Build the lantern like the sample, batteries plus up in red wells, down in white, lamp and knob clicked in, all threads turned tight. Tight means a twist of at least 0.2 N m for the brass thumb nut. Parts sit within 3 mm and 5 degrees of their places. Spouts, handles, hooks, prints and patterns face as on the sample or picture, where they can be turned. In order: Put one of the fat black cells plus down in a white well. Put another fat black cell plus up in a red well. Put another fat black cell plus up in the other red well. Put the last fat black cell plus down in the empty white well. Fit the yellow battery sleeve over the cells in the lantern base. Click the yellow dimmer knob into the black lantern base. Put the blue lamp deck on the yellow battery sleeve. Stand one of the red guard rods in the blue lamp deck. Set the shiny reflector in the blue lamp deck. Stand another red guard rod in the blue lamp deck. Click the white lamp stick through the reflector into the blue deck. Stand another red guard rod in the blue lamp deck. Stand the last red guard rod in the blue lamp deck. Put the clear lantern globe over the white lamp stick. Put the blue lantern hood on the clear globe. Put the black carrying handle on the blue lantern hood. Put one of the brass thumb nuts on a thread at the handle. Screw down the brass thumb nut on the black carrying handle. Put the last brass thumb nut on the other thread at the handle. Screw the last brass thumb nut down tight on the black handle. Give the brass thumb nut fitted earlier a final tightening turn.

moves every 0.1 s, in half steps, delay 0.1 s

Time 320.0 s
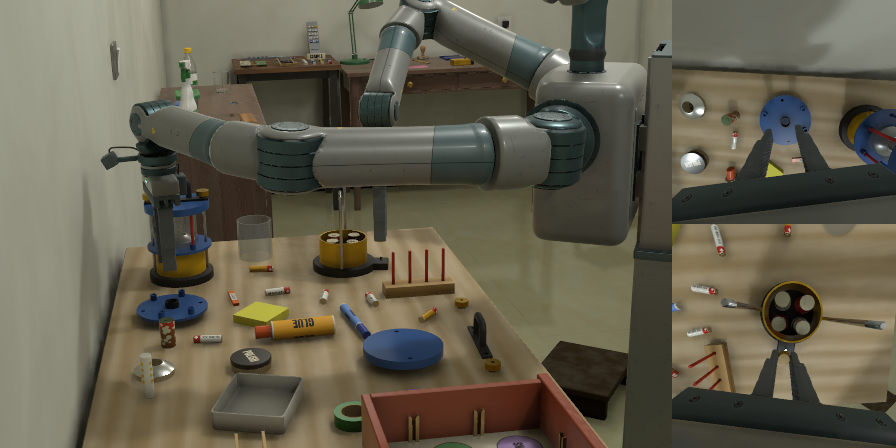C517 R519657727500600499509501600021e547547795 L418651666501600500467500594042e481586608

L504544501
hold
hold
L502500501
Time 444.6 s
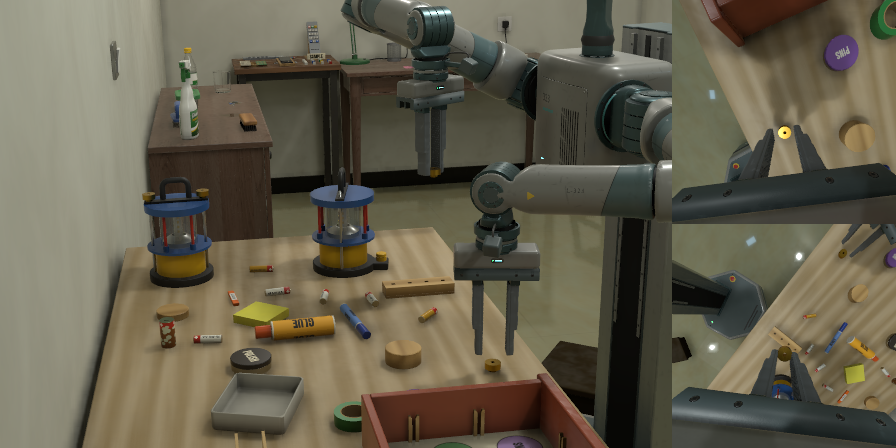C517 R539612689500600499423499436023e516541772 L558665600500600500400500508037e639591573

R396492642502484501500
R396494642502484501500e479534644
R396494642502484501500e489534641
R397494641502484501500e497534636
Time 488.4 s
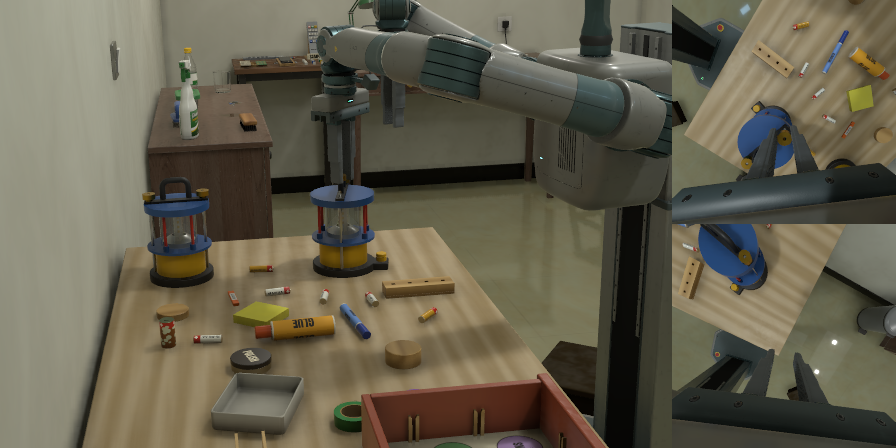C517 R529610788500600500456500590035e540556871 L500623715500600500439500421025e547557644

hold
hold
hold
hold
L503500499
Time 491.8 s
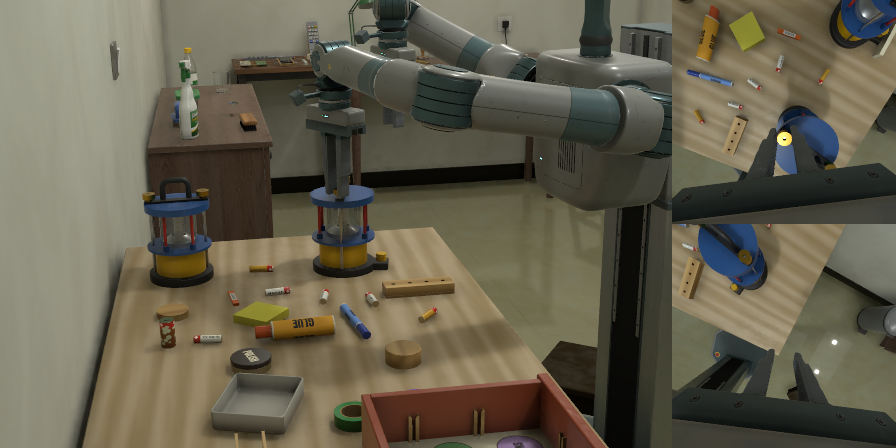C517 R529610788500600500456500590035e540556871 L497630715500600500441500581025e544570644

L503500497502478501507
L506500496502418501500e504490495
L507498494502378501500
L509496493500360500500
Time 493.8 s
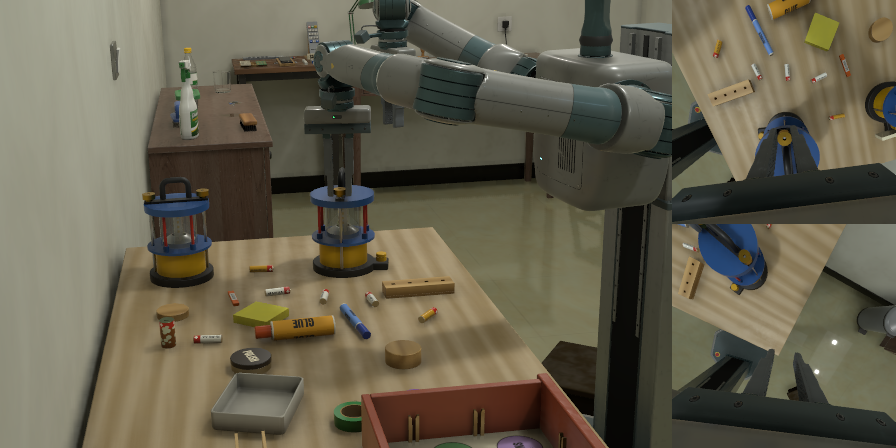C517 R529610788500600500456500590035e540556871 L498630714500600500401500515024e545567643

L495500502500646500500e493522508
L497500503502638501500
L499498504502602501500
L502498501501552503510
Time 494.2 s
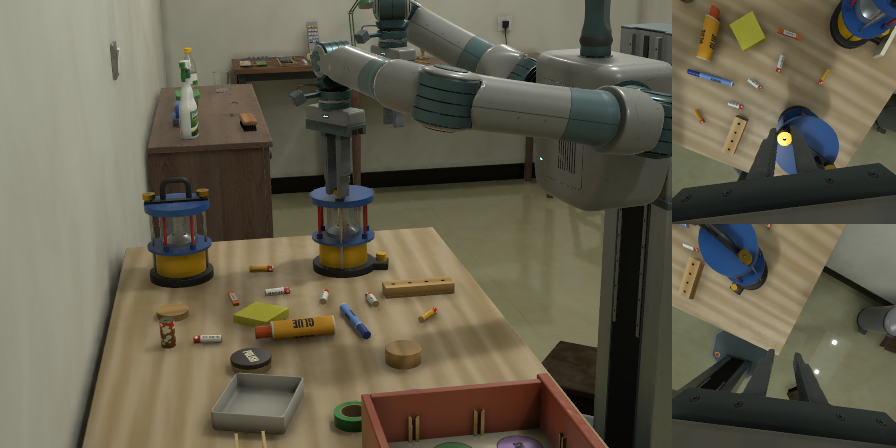C517 R529610788500600500456500590035e540556871 L497630715501600500441500581024e544570644

L503498497499480502508
L507498494500418500500e503488497
L507498494500376500500e505480498
L508498495500358500500
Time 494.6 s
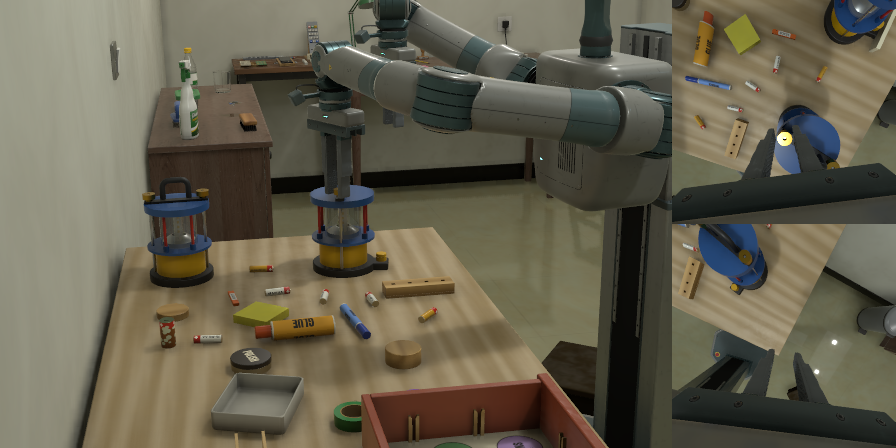C517 R529610788500600500456500590035e540556871 L497630714500600500433500574032e544570644

L510498495500354500500
L511498498500352500500e504482500
L511498498500352500500e507476498
L511498500500352500500e506476502
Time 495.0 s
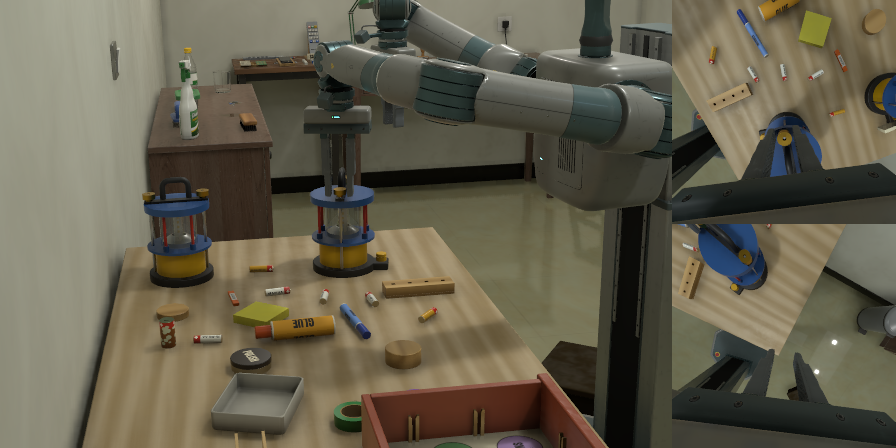C517 R529610788500600500456500590035e540556871 L498630714500600500400500502032e545567643

L510498502500354500500e505476504
L509498504500362500500e504478506
L507498503500398500500e502484505
L506498500500448500489e500494504
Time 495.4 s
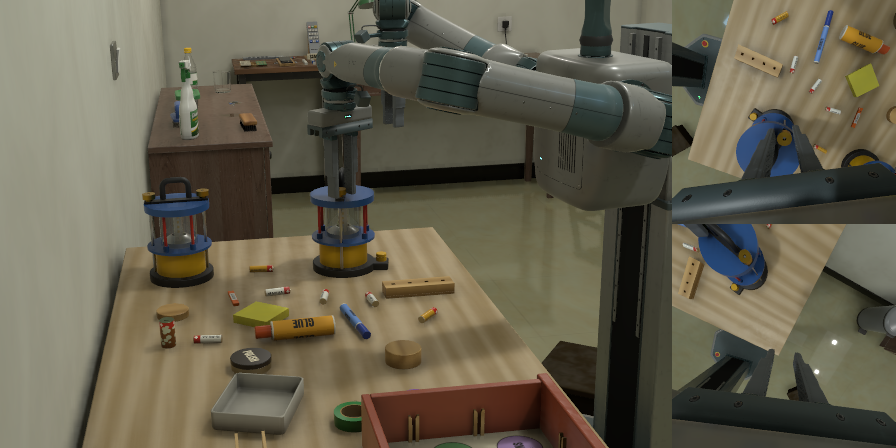C517 R529610788500600500456500590035e540556871 L499630714500600500428500430032e546562643

L503498499502522501500
L500498496500582500500
L498498495500624500500e492528499
L495498496500640500500
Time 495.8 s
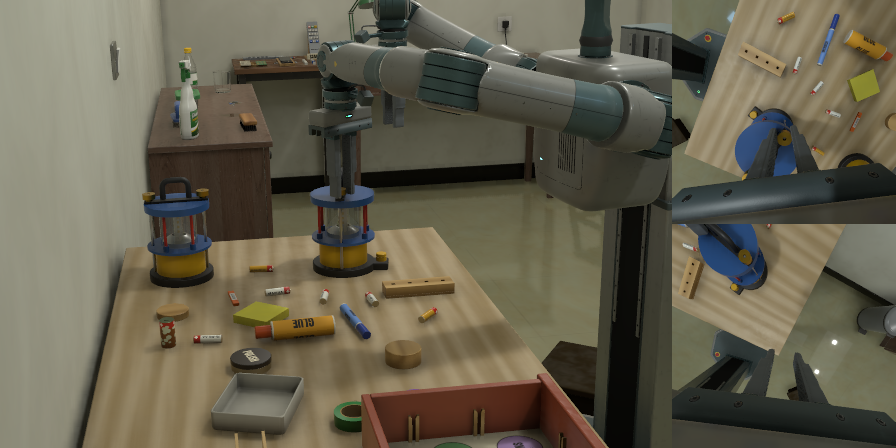C517 R529610788500600500456500590035e540556871 L499630714500600500421500438025e546563643

L495498496500646500495e494524500
L494498498500648500500
L494498500500648500500
L495498502500648500500e490526509
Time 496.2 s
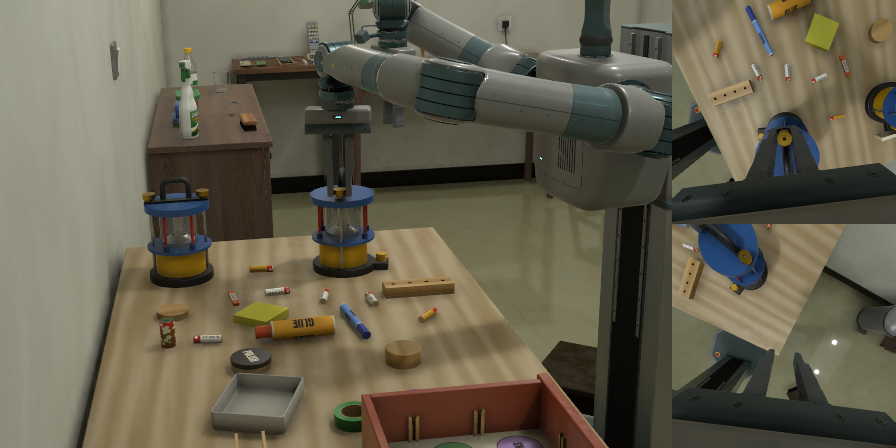C517 R529610788500600500456500590035e540556871 L498630714500600500401500514025e545566643

L497498503500646500500
L496498505502638501500e493518508
L499498504502602501500
L502498501500552500510
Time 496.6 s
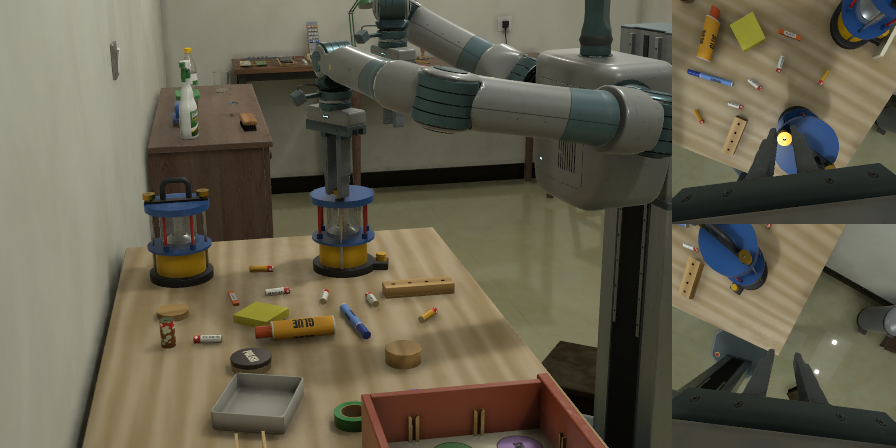C517 R529610788500600500456500590035e540556871 L497630715500600500441500581025e544570644

L503498497500480500507
L506498496500418500500
L507498494502378501500e504488495
L509498493500360500500e506482496
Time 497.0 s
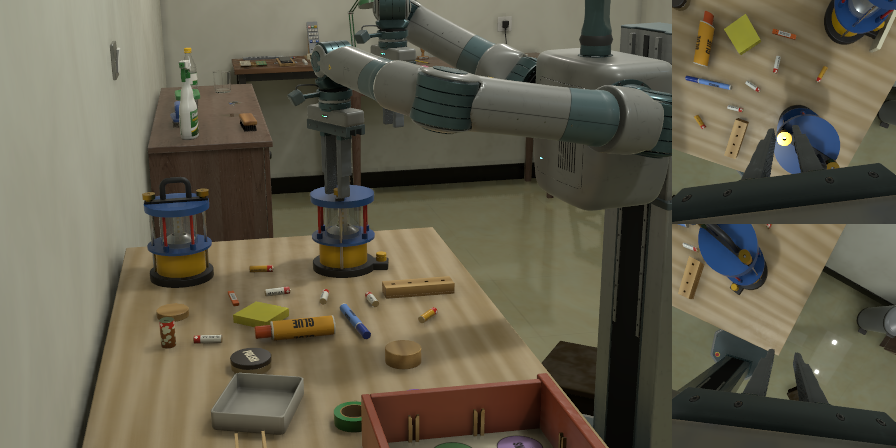C517 R529610788500600500456500590035e540556871 L497630715500600500432500574032e544570644

L511498494500354500500e508474497
L512498496500352500500
L511498500500352500500
L512498502500352500500e506478500
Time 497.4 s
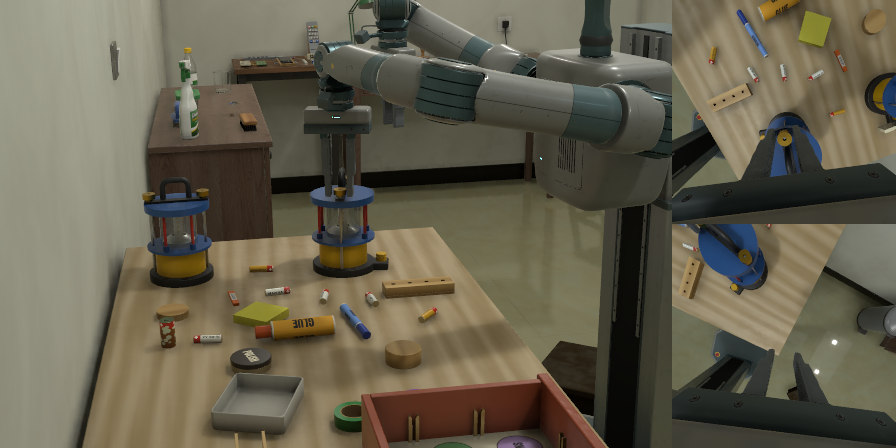C517 R529610788500600500456500590035e540556871 L498630714500600500400500502032e545567643

L510498502500352500500e505476504
L509498504500362500500e503476508
L507498503500398500500e502484505
L506498502500442500500
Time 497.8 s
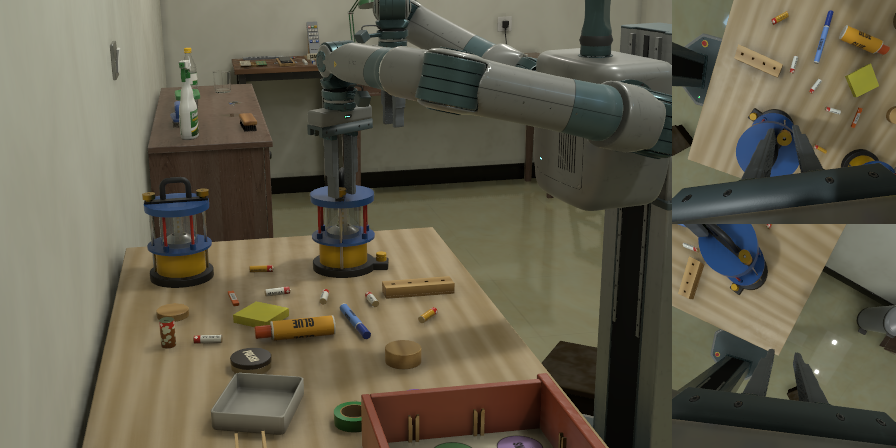C517 R529610788500600500456500590035e540556871 L499630715500600500428500430032e546563643

hold
hold
hold
hold
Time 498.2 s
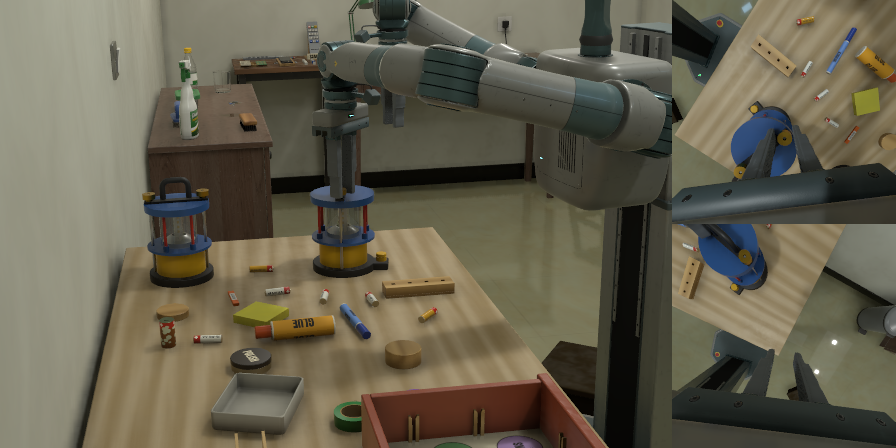C517 R529610788500600500456500590035e540555871 L499630715500600500441500419032e546561644

L501498496502546501489
L500498496500590500500
L498500495500628500500e494526498
L496498494500642500500
L495498496500646500500
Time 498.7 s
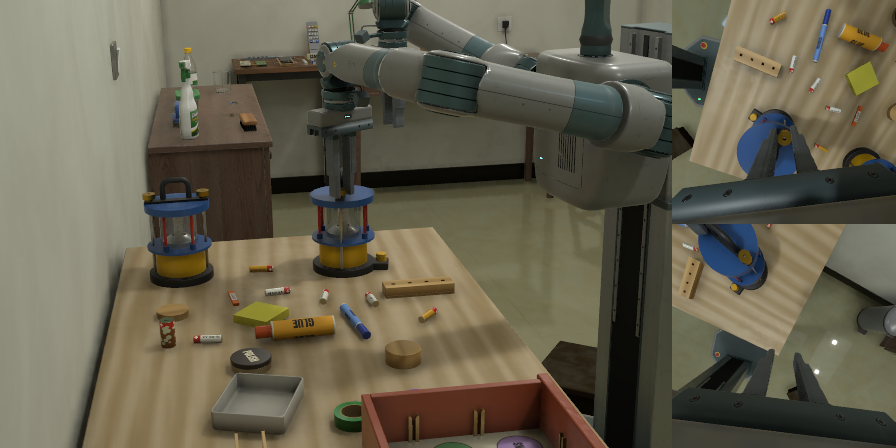C517 R529610788500600500456500590035e540556871 L499630714500600500416500446024e546564643

L494498498500648500500e492528503
L494498500500648500500
L495498502500648500500e493520508
L495498502500648500500
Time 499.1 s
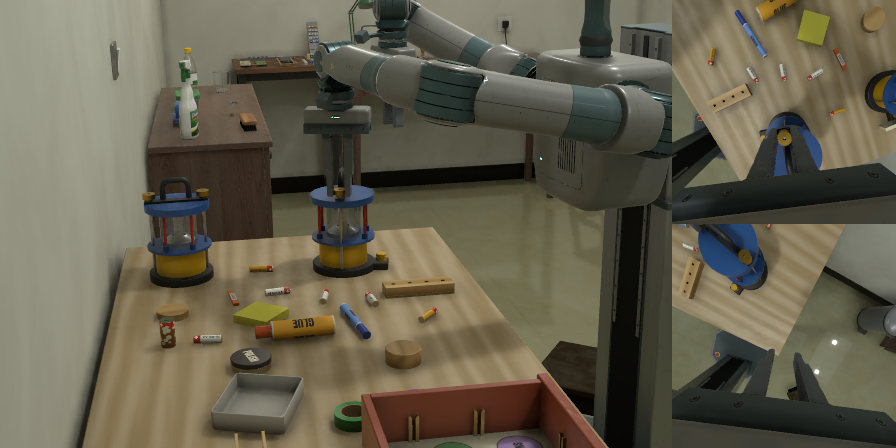C517 R529610788500600500456500590035e540556871 L498630714500600500403500524024e545568643

L497500503502638501500
L499500504502602501500
L500498500502552501508
L503498497499480502500e499498502
